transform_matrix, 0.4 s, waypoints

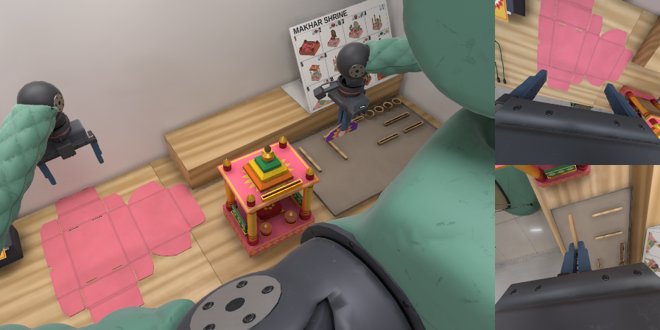R 570 -372 276, 0 -1 -100, 100 -10 1, 4. L 809 302 318, 0 0 -100, 0 -100 0, 110. Base. Camera 7 294 1043, 57 -35 -74, -56 -83 -4
right matrix: 0.098 0.995 0.005 0.570 0.995 -0.098 -0.007 -0.372 -0.007 0.006 -1.000 0.276; gripper: 0.004
left matrix: 1.000 0.000 -0.002 0.809 0.000 -1.000 0.001 0.302 -0.002 -0.001 -1.000 0.318; gripper: 0.110
base: 0.000 0.000 0.000

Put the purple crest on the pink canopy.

right matrix: 0.097 0.995 0.001 0.537 0.995 -0.097 -0.004 -0.230 -0.004 0.002 -1.000 0.322; gripper: 0.000
